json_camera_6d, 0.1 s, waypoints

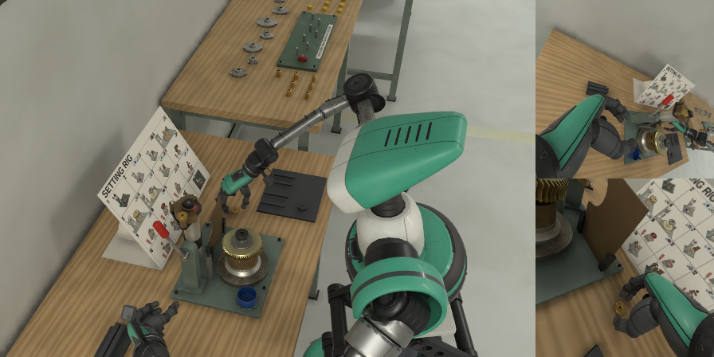R -103 90 1826, -1 74 67, -97 17 -20, 38, tips 15 20 124, 24 73 125, 6 73 125, -10 41 66, -21 39 60. L -223 279 1252, 42 -35 84, 84 -21 -51, 38, tips 15 -20 124, 23 -73 125, 6 -73 125, -10 -40 66, -21 -39 59. Base. Camera 1321, 1 -74 -67
{"right": {"position": [-0.103, 0.090, 1.826], "rotation": [0.261, 0.650, -0.714, -0.965, 0.169, -0.199], "gripper": 0.038, "thumb": [0.015, 0.020, 0.124], "index": [0.024, 0.073, 0.125], "middle": [0.006, 0.073, 0.125], "ring": [-0.010, 0.041, 0.066], "little": [-0.021, 0.039, 0.060]}, "left": {"position": [-0.223, 0.279, 1.252], "rotation": [-0.351, -0.913, -0.210, 0.838, -0.206, -0.505], "gripper": 0.038, "thumb": [0.015, -0.020, 0.124], "index": [0.023, -0.073, 0.125], "middle": [0.006, -0.073, 0.125], "ring": [-0.010, -0.040, 0.066], "little": [-0.021, -0.039, 0.059]}, "base": [0.000, 0.000, 0.000]}

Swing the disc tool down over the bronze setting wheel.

{"right": {"position": [-0.102, 0.097, 1.832], "rotation": [0.261, 0.641, -0.722, -0.965, 0.173, -0.195], "gripper": 0.038, "thumb": [0.015, 0.020, 0.124], "index": [0.024, 0.073, 0.125], "middle": [0.006, 0.074, 0.125], "ring": [-0.010, 0.040, 0.066], "little": [-0.021, 0.039, 0.060]}, "left": {"position": [-0.223, 0.279, 1.251], "rotation": [-0.343, -0.915, -0.211, 0.843, -0.201, -0.499], "gripper": 0.037, "thumb": [0.015, -0.020, 0.124], "index": [0.023, -0.072, 0.125], "middle": [0.006, -0.073, 0.125], "ring": [-0.010, -0.040, 0.065], "little": [-0.021, -0.039, 0.059]}, "base": [0.000, 0.000, 0.001]}
